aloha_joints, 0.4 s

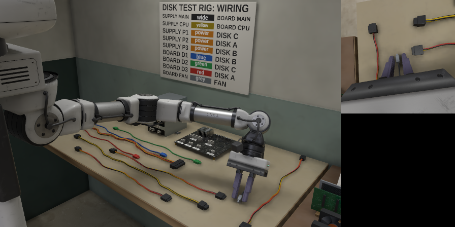R joints -9 80 88 74 -109 -95 -78, 670 -315 17, -49 -11 -87, -20 98 0, 21. Torso joints 654. Base. Camera -4 -715 549, 66 67 -34, 71 -70 0
[-0.156, 1.398, 1.540, 1.292, -1.910, -1.666, -1.358, 0.19, 0.654, 0.000, 0.000, 0.000]

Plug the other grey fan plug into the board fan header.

[-0.156, 1.398, 1.540, 1.293, -1.910, -1.666, -1.358, 0.02, 0.654, 0.000, 0.000, 0.000]
